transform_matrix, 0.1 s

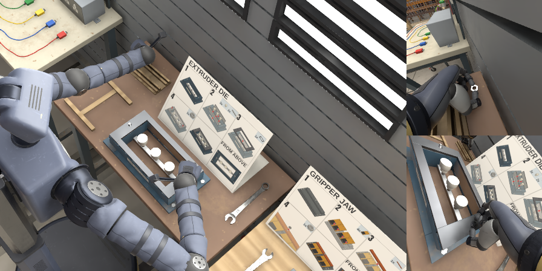R 426 -201 925, 0 -1 -100, 77 64 -1, 14, tips 17 26 107, 17 68 108, 6 44 74, -10 40 66, -21 39 59. L 727 360 846, 44 2 -90, 3 -100 0, 5, tips 18 -32 106, 18 -60 107, 6 -43 65, -9 -40 58, -21 -40 53. Base. Camera -144 -776 2677, 37 33 -87, 74 -67 6
right matrix: -0.642 0.767 -0.004 0.426 0.767 0.642 -0.006 -0.201 -0.003 -0.007 -1.000 0.925; gripper: 0.014; thumb: 0.017 0.026 0.107; index: 0.017 0.068 0.108; middle: 0.006 0.044 0.074; ring: -0.010 0.040 0.066; little: -0.021 0.039 0.059
left matrix: 0.898 0.033 0.438 0.727 0.028 -0.999 0.018 0.360 0.439 -0.004 -0.899 0.846; gripper: 0.005; thumb: 0.018 -0.032 0.106; index: 0.018 -0.060 0.107; middle: 0.006 -0.043 0.065; ring: -0.009 -0.040 0.058; little: -0.021 -0.040 0.053
base: 0.000 0.000 0.000

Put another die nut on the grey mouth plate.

right matrix: -0.643 0.766 -0.005 0.427 0.766 0.643 -0.007 -0.201 -0.002 -0.009 -1.000 0.925; thumb: 0.017 0.025 0.108
left matrix: 0.900 0.033 0.435 0.726 0.029 -0.999 0.017 0.359 0.436 -0.003 -0.900 0.847; gripper: 0.000; thumb: 0.018 -0.034 0.105; index: 0.019 -0.055 0.106; middle: 0.006 -0.043 0.064; ring: -0.009 -0.041 0.057; little: -0.020 -0.040 0.052
